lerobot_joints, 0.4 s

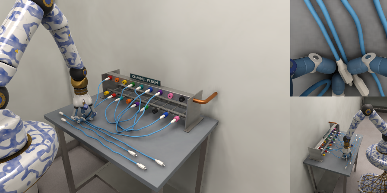R joints -15 37 4 121 -5 22 -102, 428 122 1, 0 0 -100, -57 82 0, 16, tips 0 -13 133, 16 12 130, -13 7 133. Torso joints 552. Base. Camera -45 -648 511, 71 57 -41, 63 -78 0
{"j1.pos": -15.0, "j2.pos": 37.3, "j3.pos": 3.7, "j4.pos": 120.5, "j5.pos": -5.3, "j6.pos": 22.4, "j7.pos": -102.1, "grip.pos": 11, "thumb_x.pos": 0.0, "thumb_y.pos": -12.8, "thumb_z.pos": 132.6, "index_x.pos": 15.8, "index_y.pos": 11.8, "index_z.pos": 130.3, "middle_x.pos": -13.5, "middle_y.pos": 7.1, "middle_z.pos": 133.2, "t1.pos": 551.6, "forward.pos": 0.0, "left.pos": 0.0, "turn_left.pos": 0.0}

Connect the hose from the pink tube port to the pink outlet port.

{"j1.pos": -14.9, "j2.pos": 37.6, "j3.pos": 3.6, "j4.pos": 120.7, "j5.pos": -5.4, "j6.pos": 21.9, "j7.pos": -102.1, "grip.pos": 7, "thumb_x.pos": 0.0, "thumb_y.pos": -8.8, "thumb_z.pos": 132.7, "index_x.pos": 18.8, "index_y.pos": 10.6, "index_z.pos": 133.2, "middle_x.pos": -7.6, "middle_y.pos": 4.5, "middle_z.pos": 132.1, "t1.pos": 551.4, "forward.pos": 0.1, "left.pos": -0.1, "turn_left.pos": 0.0}
